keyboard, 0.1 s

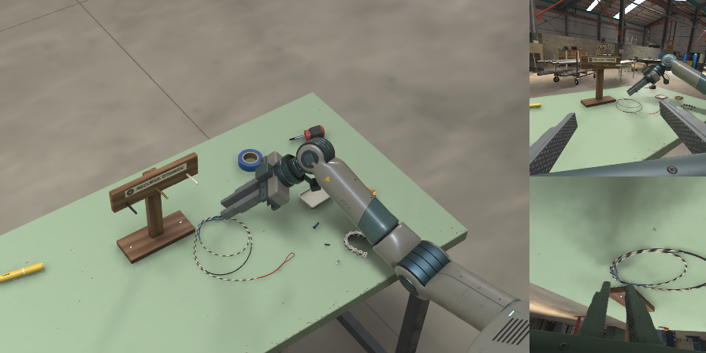R -39 1523 1362, -74 67 -2, 2 -1 -100, 24. L -128 1409 839, 3 7 100, 98 -22 -2, 128. Camera 2421, 2 72 69, 100 -3 0

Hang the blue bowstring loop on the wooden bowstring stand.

-
